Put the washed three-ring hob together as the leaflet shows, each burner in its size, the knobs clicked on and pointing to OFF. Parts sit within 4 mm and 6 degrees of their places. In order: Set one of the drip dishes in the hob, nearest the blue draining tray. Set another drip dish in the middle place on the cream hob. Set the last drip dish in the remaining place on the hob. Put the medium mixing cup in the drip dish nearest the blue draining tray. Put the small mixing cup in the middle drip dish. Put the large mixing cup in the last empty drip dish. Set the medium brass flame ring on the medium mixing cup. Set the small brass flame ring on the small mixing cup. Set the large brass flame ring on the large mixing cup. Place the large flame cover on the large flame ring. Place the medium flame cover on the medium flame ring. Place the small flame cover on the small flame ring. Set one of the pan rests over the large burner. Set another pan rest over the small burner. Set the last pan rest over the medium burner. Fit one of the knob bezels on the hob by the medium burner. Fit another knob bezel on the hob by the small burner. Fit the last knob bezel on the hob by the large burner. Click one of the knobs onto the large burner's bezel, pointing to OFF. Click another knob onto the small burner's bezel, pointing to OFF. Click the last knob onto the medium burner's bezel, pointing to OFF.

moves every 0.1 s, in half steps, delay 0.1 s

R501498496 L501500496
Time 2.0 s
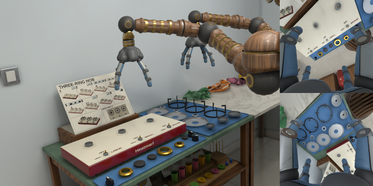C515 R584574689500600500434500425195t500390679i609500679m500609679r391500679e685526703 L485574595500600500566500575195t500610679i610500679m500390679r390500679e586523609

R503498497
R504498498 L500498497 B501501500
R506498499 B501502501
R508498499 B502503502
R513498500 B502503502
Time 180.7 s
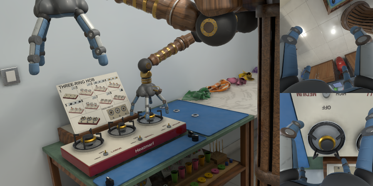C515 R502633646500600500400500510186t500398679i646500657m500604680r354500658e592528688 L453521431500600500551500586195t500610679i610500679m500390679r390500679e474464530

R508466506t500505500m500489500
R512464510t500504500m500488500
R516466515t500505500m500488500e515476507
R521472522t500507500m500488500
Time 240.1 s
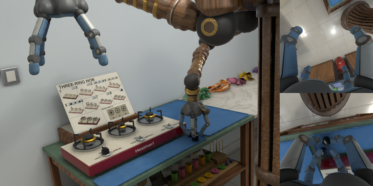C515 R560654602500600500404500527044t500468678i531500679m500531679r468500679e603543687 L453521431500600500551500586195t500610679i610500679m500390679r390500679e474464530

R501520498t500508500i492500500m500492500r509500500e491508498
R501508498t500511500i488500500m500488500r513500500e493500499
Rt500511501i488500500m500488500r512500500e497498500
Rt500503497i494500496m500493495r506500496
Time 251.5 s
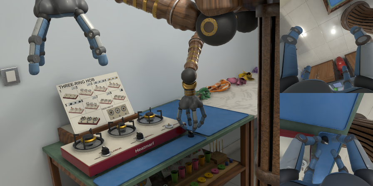C515 R559648614501600499510499401053t500463679i536500679m500536679r464500679e598519690 L453521431500600500551500586195t500610679i610500679m500390679r390500679e474464530

hold
hold
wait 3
R500500497
hold
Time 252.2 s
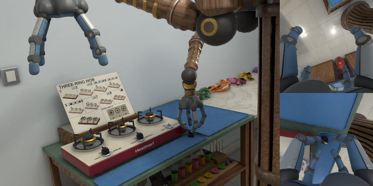C515 R559648614501600500510499401053t500463679i536500679m500536679r464500679e598519690 L453521431500600500551500586195t500610679i610500679m500390679r390500679e474464530

hold
hold
R500520497
R500540497
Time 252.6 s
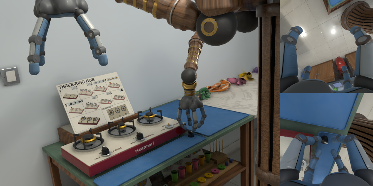C515 R559649614500600500510500401053t500463679i536500679m500536679r464500679e598519690 L453521431500600500551500586195t500610679i610500679m500390679r390500679e474464530

R500546500502500501500
R500538500t500502500i497500500m500497500r502500500
R501526498t500508500i492500500m500491500r508500500
R501512498t500511500i488500500m500488500r512500500
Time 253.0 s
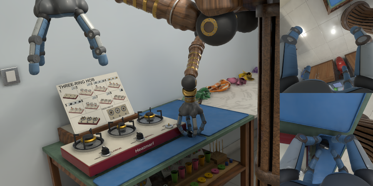C515 R558658614500600500510500401051t500464679i535500679m500535679r464500679e597527689 L453521431500600500551500586195t500610679i610500679m500390679r390500679e474464530

R501504498t500512500i488500500m500487500r512500500e508514499
R501502498t500512500i487500500m500488500r513500500e517518501
Rt500503497i494500496m500493496r506500496e520520501
R503502500t500512491i482500488m500480487r519500488e520518501
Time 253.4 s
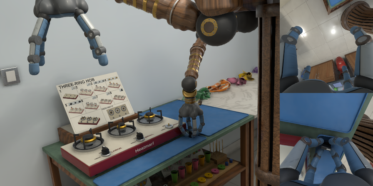C515 R558659614500600500510500401032t500474681i525500681m500526681r474500681e599530689 L453521431500600500551500586195t500610679i610500679m500390679r390500679e474464530

Rt500521485i471500479m499468477r531500478e511514499
R501502498i472501482m499470480r530500481
Rt500516491i480501488m499478487r522499487
Rt500515492
